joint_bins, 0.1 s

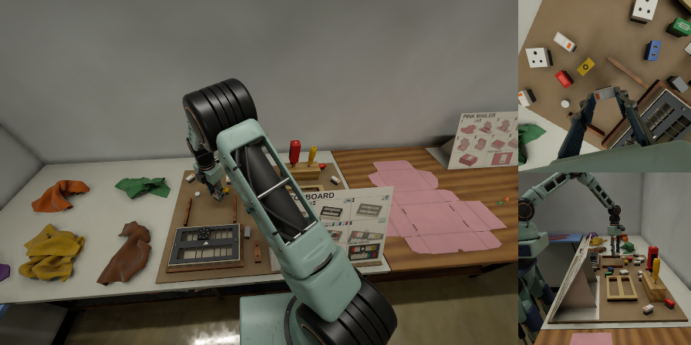R joints -35 51 -7 87 4 42 67, 526 273 107, 4 -3 -100, -64 -77 0, 43. Torso joints 423. Base. Camera 0 129 780, 69 -5 -73, -8 -100 0

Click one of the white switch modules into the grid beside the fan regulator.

112 123 120 138 135 125 161 63 128 128 128 128
